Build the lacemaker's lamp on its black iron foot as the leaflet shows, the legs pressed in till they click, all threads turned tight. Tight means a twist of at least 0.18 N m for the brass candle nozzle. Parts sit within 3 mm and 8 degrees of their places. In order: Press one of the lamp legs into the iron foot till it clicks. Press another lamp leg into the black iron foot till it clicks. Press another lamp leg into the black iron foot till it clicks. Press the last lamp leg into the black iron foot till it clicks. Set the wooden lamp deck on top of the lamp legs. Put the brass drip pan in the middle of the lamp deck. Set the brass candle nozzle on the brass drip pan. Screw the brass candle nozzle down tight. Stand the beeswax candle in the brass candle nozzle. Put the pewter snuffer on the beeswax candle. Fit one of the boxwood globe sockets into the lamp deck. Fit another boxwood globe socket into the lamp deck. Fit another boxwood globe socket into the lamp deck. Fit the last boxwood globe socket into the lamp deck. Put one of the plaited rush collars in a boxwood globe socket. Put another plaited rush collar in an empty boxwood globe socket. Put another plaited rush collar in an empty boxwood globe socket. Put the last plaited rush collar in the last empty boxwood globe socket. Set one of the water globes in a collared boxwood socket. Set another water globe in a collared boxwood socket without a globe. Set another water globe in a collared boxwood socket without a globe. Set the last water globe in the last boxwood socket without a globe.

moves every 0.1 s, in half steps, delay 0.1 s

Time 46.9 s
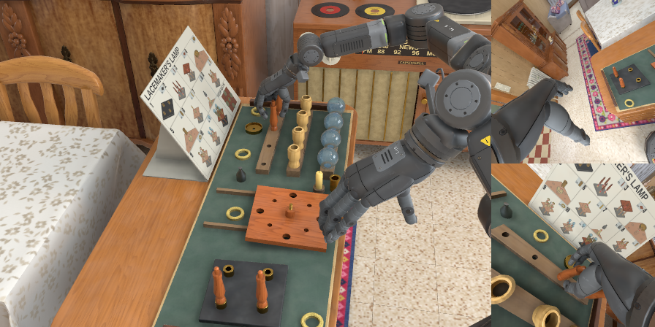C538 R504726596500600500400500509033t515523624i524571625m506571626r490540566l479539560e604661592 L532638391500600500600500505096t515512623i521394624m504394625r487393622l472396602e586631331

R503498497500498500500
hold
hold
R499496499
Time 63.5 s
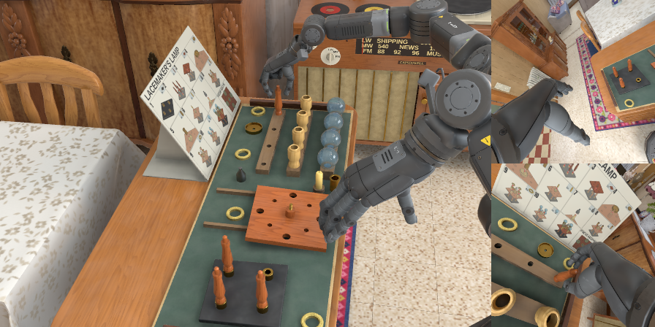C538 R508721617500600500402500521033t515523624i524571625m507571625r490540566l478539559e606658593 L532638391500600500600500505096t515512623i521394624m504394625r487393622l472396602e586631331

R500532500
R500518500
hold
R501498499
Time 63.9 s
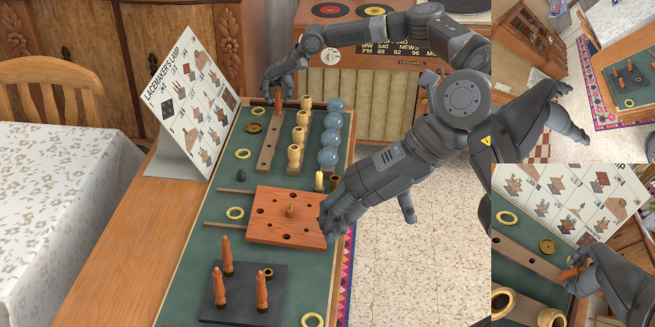C538 R508726617500600500402500521033t515523624i524571625m507571625r490540566l478539559e605660592 L532638391500600500600500505096t515512623i521394624m504394625r487393622l472396602e586631331

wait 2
Rt500504500i500496500m500496500
hold
Ri500496500m500496500
Rt500503500i500496500m500496500
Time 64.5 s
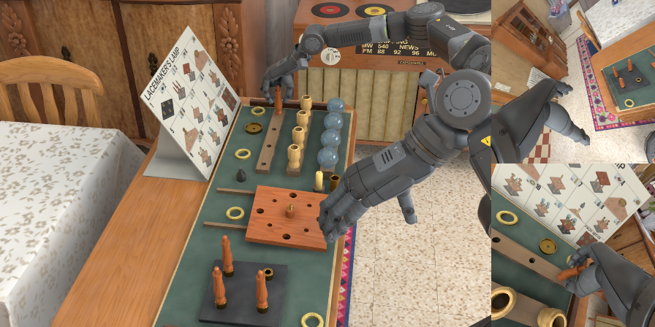C538 R508726617500600500402500521025t515527624i524567625m507567625r490540566l478539559e605660592 L532638391500600500600500505096t515512623i521394624m504394625r487393622l472396602e586631331

Rt500503500i500496500m500496500
Ri500496500m500496500
Rt500503500i500496500m500496500
Rt500503500i500496500m500496500
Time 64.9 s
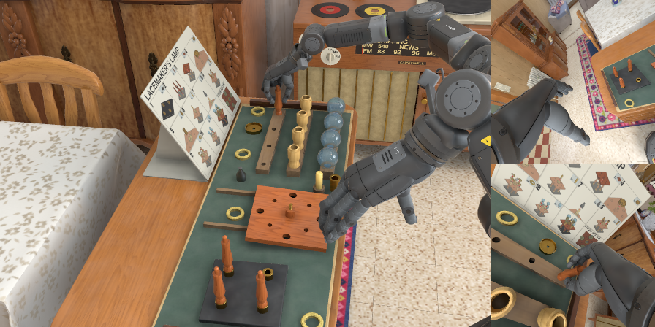C538 R508726617500600500402500521018t515529624i524562625m507562625r490540566l478539559e605660592 L532638391500600500600500505096t515512623i521394624m504394625r487393622l472396602e586631331

Rt500503500i500496500m500496500
Rt500499500m500501500
Rt501507498i499497499m499497499r500500499
Rt502516495i498494498m499494497r500500497l500500497
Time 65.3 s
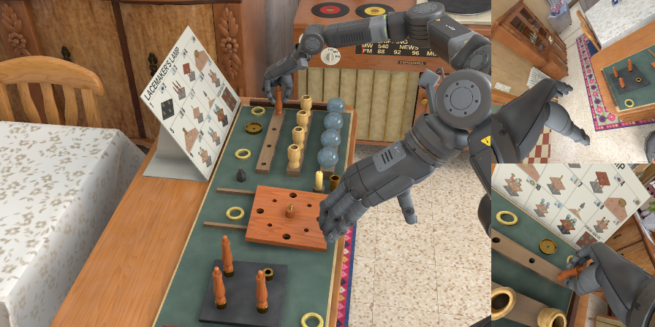C538 R508726617500600500402500521016t515529624i524560625m506561625r490540566l478539559e605660592 L532638391500600500600500505096t515512623i521394624m504394625r487393622l472396602e586631331

Rt502519494i498493497m499492496l501500497
Rt501514496i499494498m500494498r500500497
Ri499493498m500494498r500500497l501501498
Rr500500497l501501498
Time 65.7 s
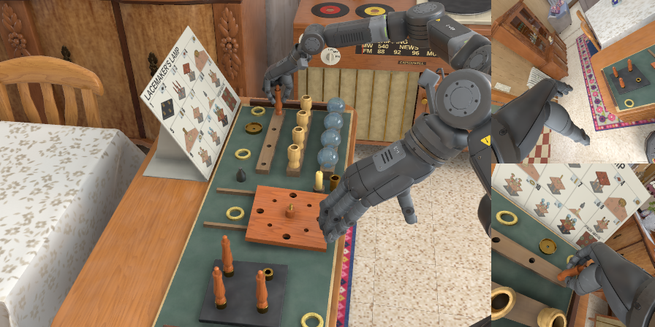C538 R508726617500600500402500521013t515532624i524560625m506560625r490540562l479540556e605660592 L532638391500600500600500505096t515512623i521394624m504394625r487393622l472396602e586631331

Rt501514496i498492497m500493497r500500497l500500498
Rr500500497l500500498
Rt501515495l500500498
R500494497t501516495r500501497l500501498
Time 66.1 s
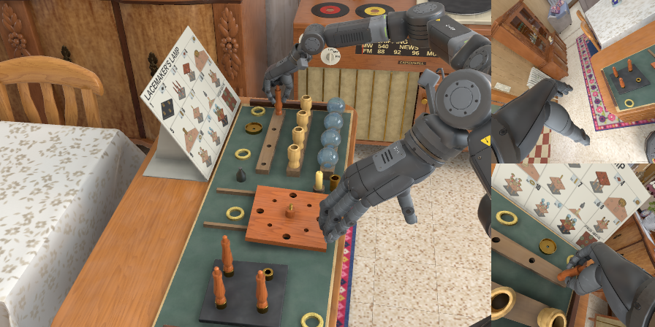C538 R508726617500600500402500521013t515531624i523560625m506560625r491540559l479540553e605660592 L532638391500600500600500505096t515512623i521394624m504394625r487393622l472396602e586631331

R500478497m500492497l500501498
R500458492t502517495
R499446470i499492497r499501499l500501499
R496448442
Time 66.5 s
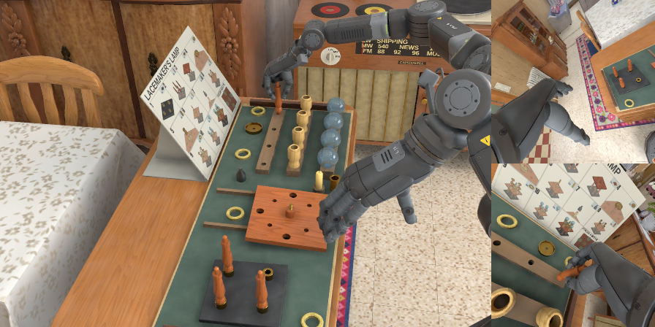C538 R508720615500600500402500521013t515532624i524560625m506560625r490541557l478541551e606658593 L532638391500600500600500505096t515512623i521394624m504394625r487393622l472396602e586631331

R495464412t502517494i499491497m499491496r499502499
R492482390t502519493i498490496m499490495
R490494377
R489496376499500501500i498490497
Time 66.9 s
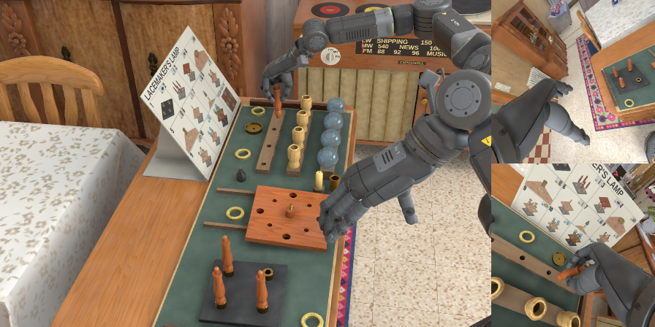C538 R506715596500600501402500521012t515532624i524560625m506560625r490542556l478542551e608655593 L532638391500600500600500505096t515512623i521394624m504394625r487393622l472396602e586631331

R490498374
R492498376
R490496377e463526491
R490496377
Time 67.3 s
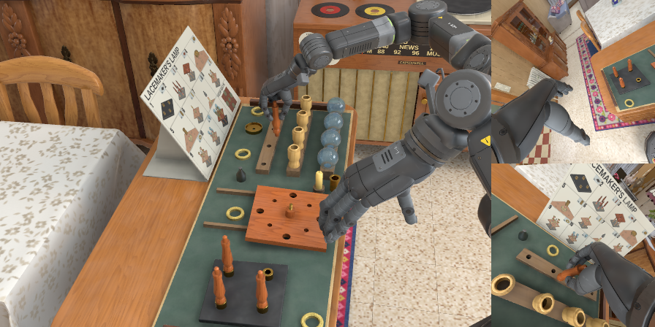C538 R505715572499600500402499522012t515532624i524560625m506560625r490543556l478542551e603660592 L532638391500600500600500505096t515512623i521394624m504394625r487393622l472396602e586631331

R490496377
R492498376
R490496377
R490496377
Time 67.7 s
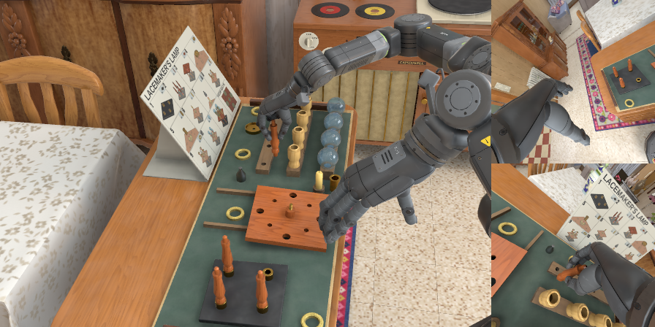C538 R503715548499600500402499522012t515532624i524560625m506560625r490543556l478542551e593668588 L532638391500600500600500505096t515512623i521394624m504394625r487393622l472396602e586631331

R490496377
R490498377e421544449
R492496376
R492498378
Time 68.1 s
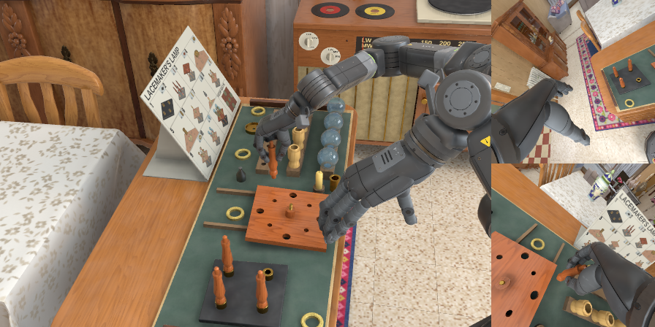C538 R501714524499600500402499522012t515532624i524560625m506560625r490543556l478542551e578677578 L532639391500600500600500505096t515512623i521394624m504394625r487393622l472396602e586631331

R493498377
R492498378
R492496378501498501500
R492496378e429518407
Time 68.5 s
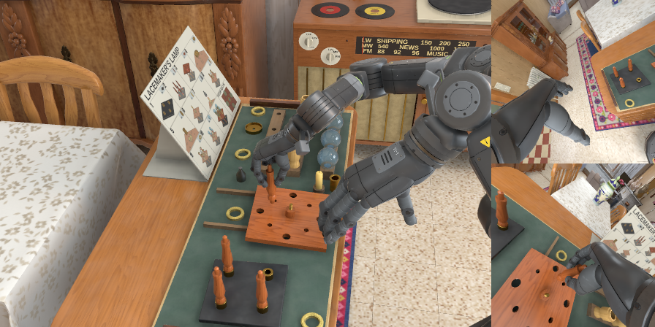C538 R499714501499600500402499521012t515532624i524560625m506560625r490543556l478542551e563684562 L532639391500600500600500505096t515512623i521394624m504394625r487393622l472396602e586631331

R493496377e434512402
R493496380e441508398
R493496380e448506394
R492496381e455502392
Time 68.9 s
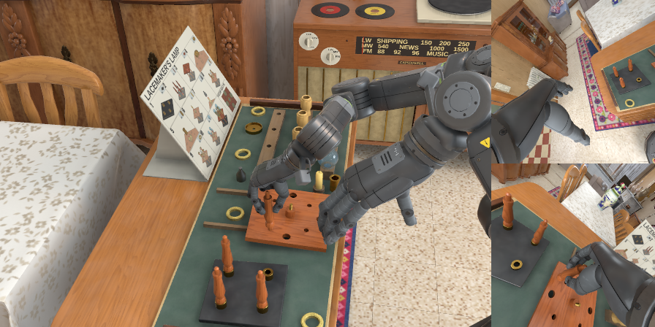C538 R497714477499600501402499521012t515532624i524560625m506560625r490543556l478542551e551686543 L532639390500600500600500505096t515512623i521394624m504394625r487393622l472396602e586631331

R493498385e463500392
R495502395e473498402
R496514428
R499524462
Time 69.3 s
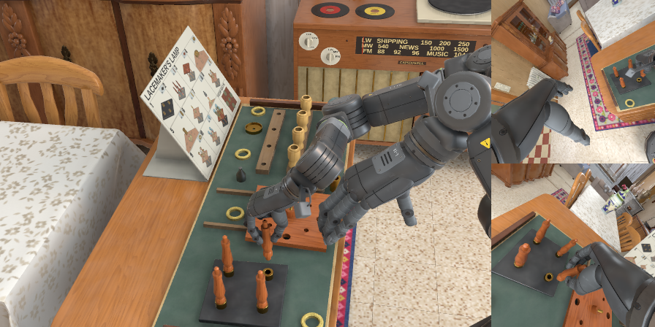C538 R495715456499600501402499521012t515532624i524560625m506560625r490543556l478542551e545686524 L532639390500600500600500505096t515512623i521394624m504394625r487393622l472396602e586631331

R501520490
hold
hold
hold
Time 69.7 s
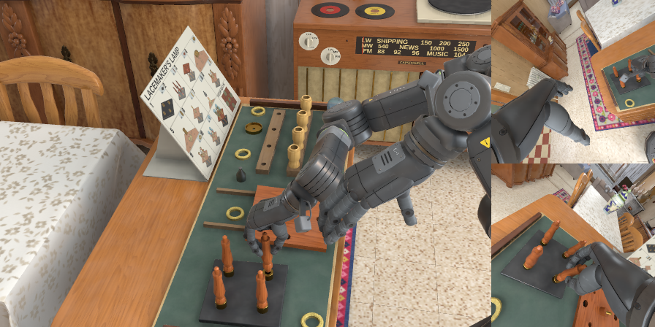C538 R495718454498600501402498521012t515532624i524560625m506560625r490543556l478542551e545687523 L532639391500600500600500505096t515512623i521394624m504394625r487393622l472396602e586631331

hold
hold
hold
R503498506
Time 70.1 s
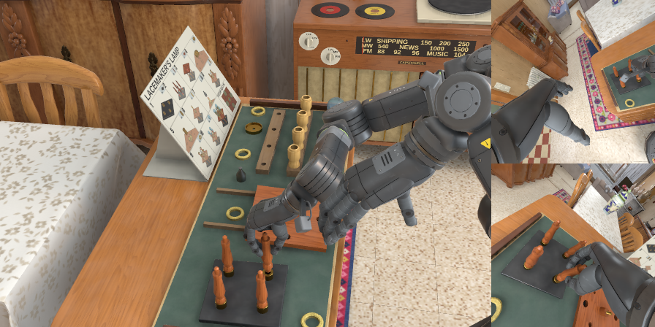C538 R495718454498600501402498521012t515532624i524560625m506560625r490543556l478542551e545687523 L532639390500600500600500505096t515512623i521394624m504394625r487393622l472396602e586631331

R504498507t501518494i497489496
hold
hold
hold
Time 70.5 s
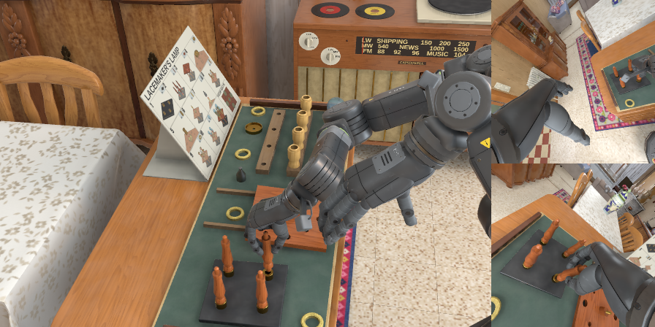C538 R495718455498600501402498521013t514532624i523560625m506560625r490543556l478542551e546687523 L532639390500600500600500505096t515512623i521394624m504394625r487393622l472396602e586631331

R501500501501502504500
R501504501
R503504500501500504500
hold
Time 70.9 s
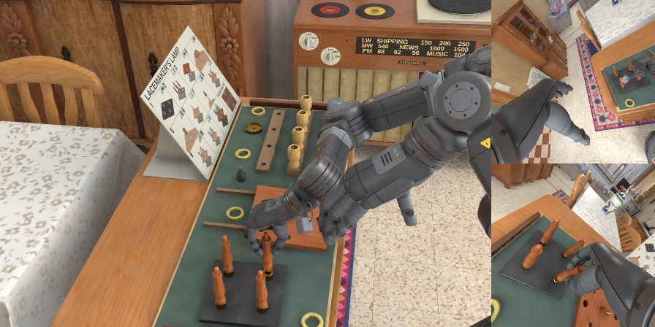C538 R495718455496600502402496522013t514532624i523559625m506560625r490543556l478542551e546688523 L532639390500600500600500505096t515512623i521394624m504394625r487393622l472396602e586631331

R501498501
hold
R501500501
R501504501
R503508503
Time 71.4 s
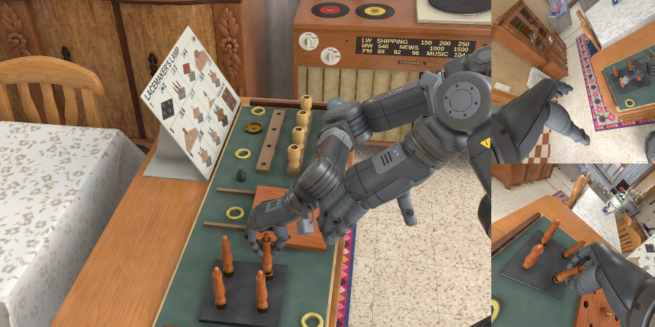C538 R495719455496600502402496521013t514532624i523559625m506560625r490543556l478542551e546688523 L532639390500600500600500505096t515512623i521394624m504394625r487393622l472396602e586631331

R503508503
hold
hold
hold
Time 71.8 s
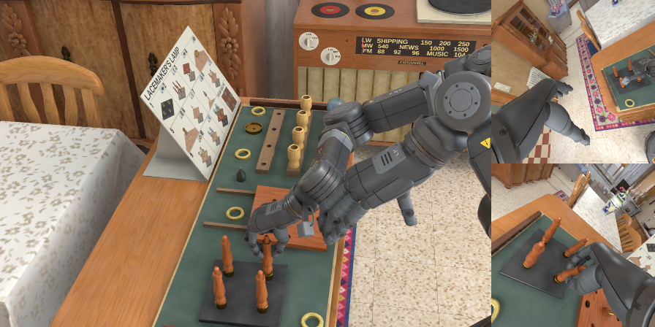C538 R495720455496600502402496521013t514532624i523559625m506560625r490543556l478542551e546689523 L532639390500600500600500505096t515512623i521394624m504394625r487393622l472396602e586631331

R501508501t503522492i498488495m500488494
R501516501t504525490i498486494m500487493
R503520503t504526490m500486493
R503518503
R503522503
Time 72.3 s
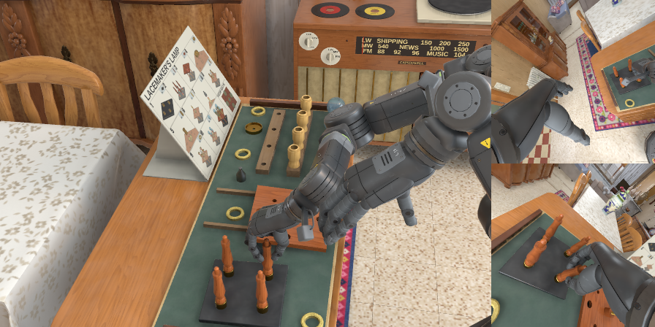C538 R495723455496600502402495521012t514532624i524559625m507560625r490543556l478542551e547690523 L532639390500600500600500505096t515512623i521394624m504394625r487393622l472396602e586631331

R503528503
Rt504528489i498488495m498487494
hold
hold
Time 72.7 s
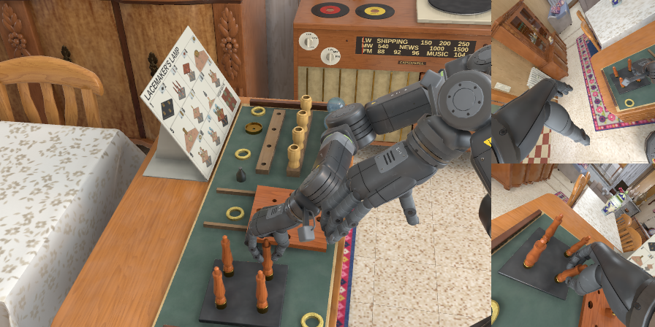C538 R495723455495600501402494521012t513533623i524559625m506561625r490543556l478542551e547691523 L533638390500600500600500505096t515512623i521394624m504394625r487393622l472396602e586631331

hold
hold
R501516504
R501506504
R501498504
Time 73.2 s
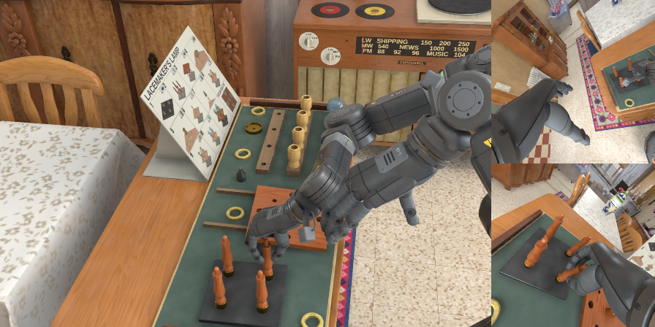C538 R495723454495600501402495521011t512533623i524558624m505561625r490543556l478542551e547691523 L533639390500600500600500505096t515512623i521394624m504394625r487393622l472396602e586631331

R501492504
R501492504
hold
hold
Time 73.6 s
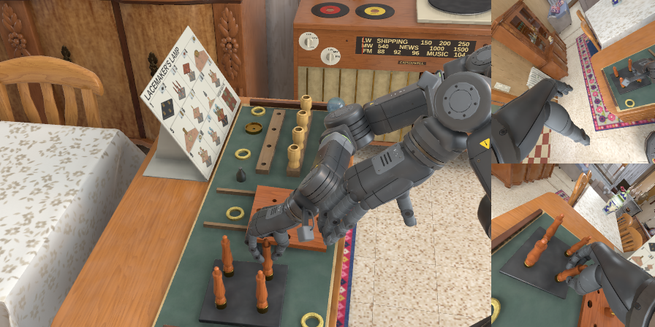C538 R495723455496600502402496521011t513533623i524558625m505561625r490543556l478542551e547690523 L532639390500600500600500505096t515512623i521394624m504394625r487393622l472396602e586631331

Rt504520493i498491497m500489496
Rt501507498i499497499m500496499
Rt500499500i500501500m500501500
R500494503t500499500
Rt500499500i500502500m500502500
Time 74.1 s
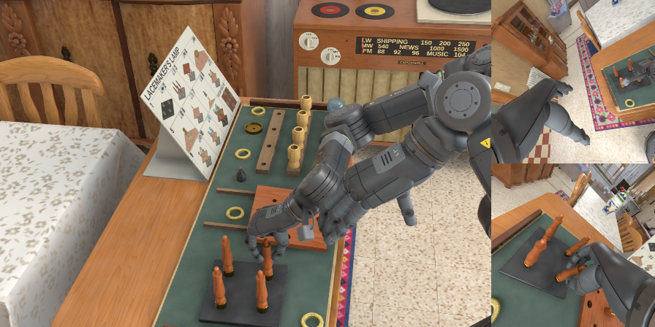C538 R495722455496600502402496521015t513531624i525560625m505562625r490543556l478542551e547690523 L532639390500600500600500505096t515512623i521394624m504394625r487393622l472396602e586631331

Rt500499500i500502500m500503500
Rt500495500i500506500m500506500r500499501l500499501
Rt501490500i500510500m501509500r500497503l500500503
Ri499509500r500498506l501498505
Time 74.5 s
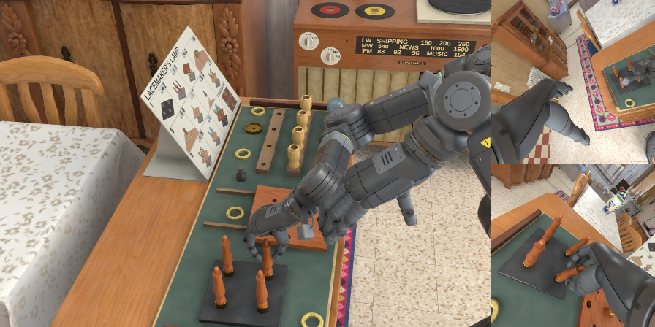C538 R495722455496600502402496521026t513526624i525566625m505568625r490541557l478541552e547690523 L532639390500600500600500505096t515512623i521394624m504394625r487393622l472396602e586631331

Rt502495500r500499504l500499503
Rr500500503l501497504
Ri500501500r500500502
Rl501499503
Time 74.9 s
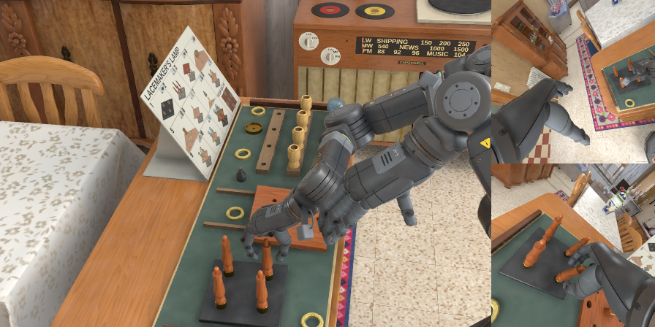C538 R495722455496600502402496521036t515521624i524572625m506572626r490540563l479538558e547690523 L532639390500600500600500505096t515512623i521394624m504394625r487393622l472396602e586631331

Rr500500502
R503494503r500500502
R503478503r500500502l500501501e492484500
R501458504r500500502
R504440513
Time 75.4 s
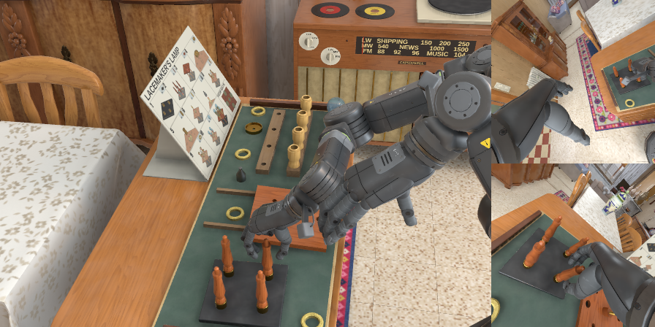C538 R495719455496600502402496521036t515521624i524572625m506572626r490540565l479539559e546688523 L532639390500600500600500505096t515512623i521394624m504394625r487393622l472396602e586631331

R511438528
R524462564501500501500
R534494596500500503500
R539516616500500503500e544514612
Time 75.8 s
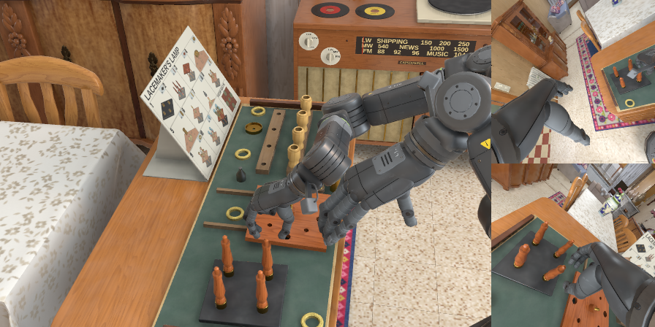C538 R499711465495600502402494521036t515521624i524572625m506572626r490540566l479539559e547686533 L532639390500600500600500505096t515512623i521394624m504394625r487393622l472396602e586631331

R539520619500500503500e552508615
R539518616500500503500e561502612
R541520615500502503500e570500610
R538522606500500503500e573494602
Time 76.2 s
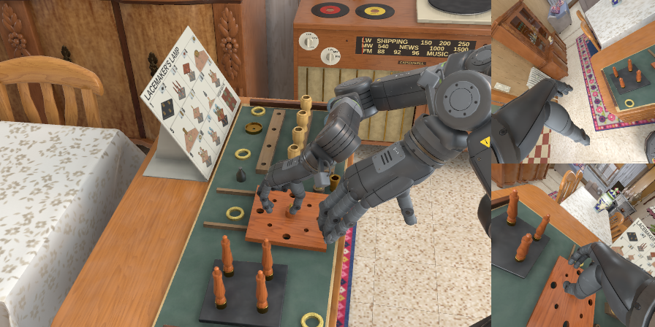C538 R506715488492600502403492521036t515521624i524572625m506572626r490540566l479539559e559687555 L532639391500600500600500505096t515512623i521394624m504394625r487393622l472396602e586631331

R534528593500500503500e571490588
R522534562
R511536531
R503526508
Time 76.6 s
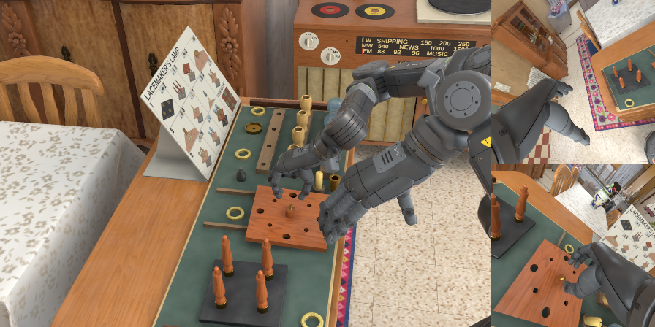C538 R511722501491600501403491521036t515521624i524572625m506572626r490540566l479539559e570687568 L532638391500600500600500505096t515512623i521394624m504394625r487393622l472396602e586631331

hold
hold
hold
hold
R503512500
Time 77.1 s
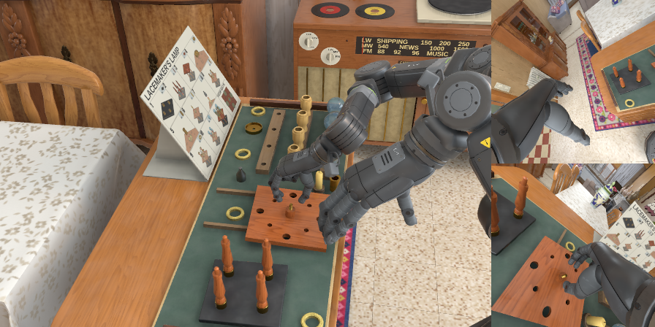C538 R511723501491600502403491521036t515521624i524572625m506572626r490540566l479539559e570687568 L532639390500600500600500505096t515512623i521394624m504394625r487393622l472396602e586631331

R501526499
R501540499
R500540500
R501538501
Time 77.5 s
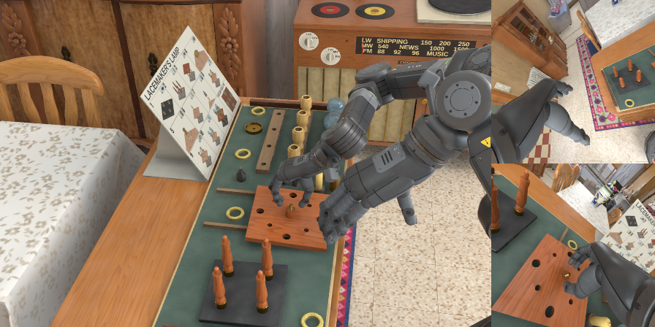C538 R511729501491600502403491521036t515521624i524572625m506572626r490540566l479539559e572690568 L532639391500600500600500505096t515512623i521394624m504394625r487393622l472396602e586631331

R500528503
R500516503
hold
hold
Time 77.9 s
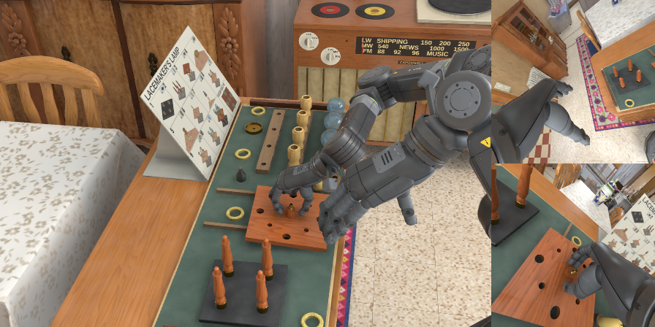C538 R511734502491600502403491521036t515521624i524572625m506572626r490540566l479539559e573691568 L532639391500600500600500505096t515512623i521394624m504394625r487393622l472396602e586631331

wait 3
R501498499
hold
R499498499
R500498500
hold
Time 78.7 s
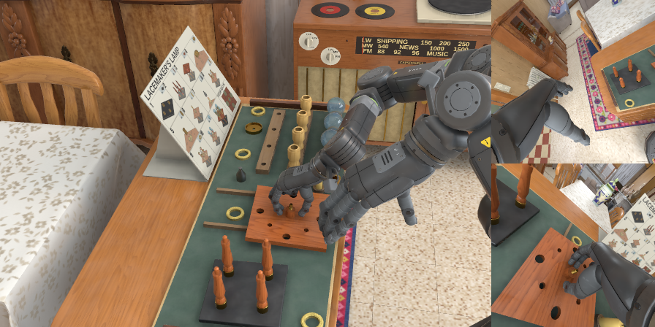C538 R510734501491600502403491521036t515521624i524572625m506572626r490540566l479539559e573691567 L532639391500600500600500505096t515512623i521394624m504394625r487393622l472396602e586631331

hold
Rt500504500i500496500m500495499
Rm500495499
Rt500504500i500496500m500495500
Rt500503500i500496500m500496500
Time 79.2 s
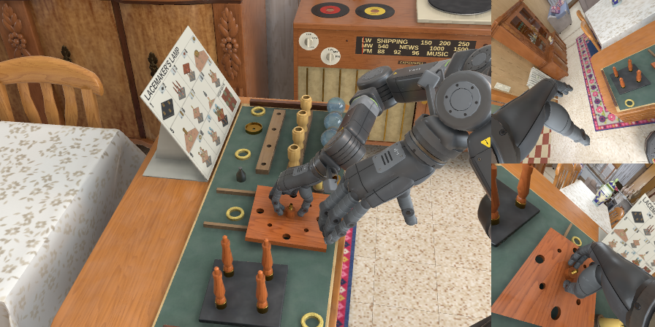C538 R510734501491600502403491521029t515524624i524569625m506568625r490540566l479539559e573691567 L532639391500600500600500505096t515512623i521394624m504394625r487393622l472396602e586631331

Rt500503500i500496500m500496500
Rt500503500i500496500m500495500
Rt500503500i500496500m500496500
Rt500504500i500496500m500496500
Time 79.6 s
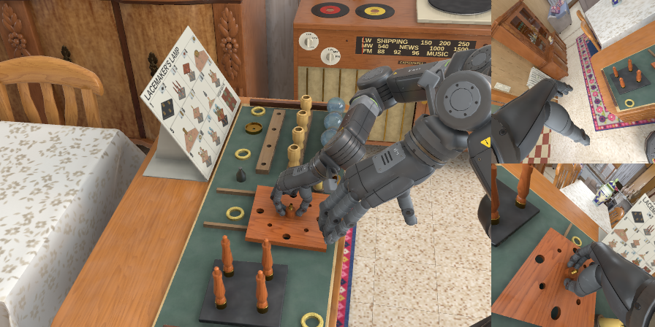C538 R510734501491600502403491521021t515527624i524564625m506563625r490540566l479539559e573691567 L532639391500600500600500505096t515512623i521394624m504394625r487393622l472396602e586631331

Ri500496500m500501500
Rt499500500i499500500m500499500
Rt500508498i499497499m500495498r500501499l500500499
Rt501515496i499494498m500491497r500500497l500500497
Rt501515495i499493497l501500497
Rt501515496i499492498m500491497r500500497
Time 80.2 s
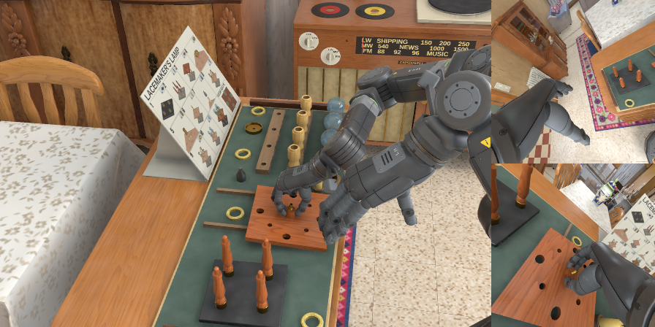C538 R510734501491600502403491521017t515530624i524562625m506562625r490540564l478539558e573691567 L532639391500600500600500505096t515512623i521394624m504394625r487393622l472396602e586631331

Rr500500497l501501498
Rt501515496l501500498
Rr500500497l500500498
R501496501l500500498
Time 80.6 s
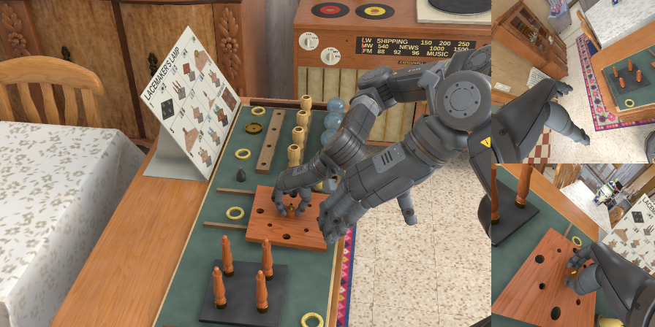C538 R510734501491600502403491521016t515530624i524561625m506562626r490540561l479540555e573691567 L532639391500600500600500505096t515512623i521394624m504394625r487393622l472396602e586631331

R503478500r500501497l500500498
R501454499
R499418499t501517495m499491496r500501498l500501498e479468501
R500394497t502519494i498491497m499490495r500501498e472460500
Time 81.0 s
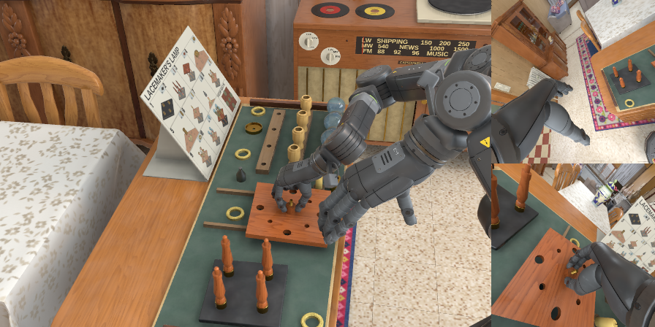C538 R510727501491600502403491522016t515530624i524561625m506562626r490541558l479540552e571689568 L532639391500600500600500505096t515512623i521394624m504394625r487393622l472396602e586631331

R496380490t502521493m499488495e460456489
R490384476t502522492i498490496m500488494r500501499l500501499e449464474
R475404449r499502499e431470445
R462428422500500497500
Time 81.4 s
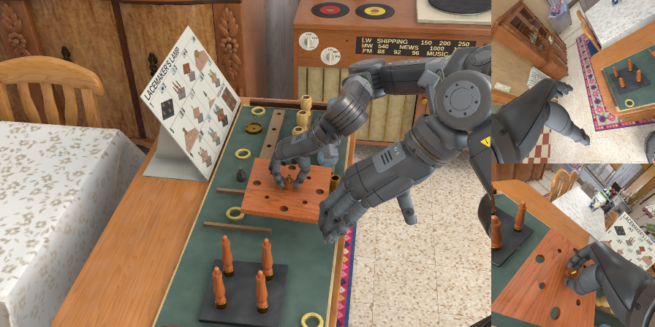C538 R508705497491600501403491522015t515530624i524561625m506561625r490542556l478542551e562682563 L532639391500600500600500505096t515512623i521394624m504394625r487393622l472396602e586631331

R451454399500498494500
R446476392500498494500
R448488391500500494500
R448490391499500496500
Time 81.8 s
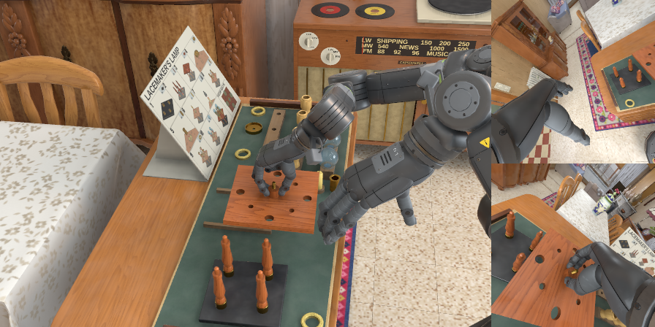C538 R498700476496600502402495521015t516531624i524561625m506561625r490543556l478542551e547679542 L532639390500600500600500505096t515512623i521394624m504394625r487393622l472396602e586631331

R446490392497500497500
R446490392497500497500e465470394
R449494398499500496500e471452405
R454496405e478452409
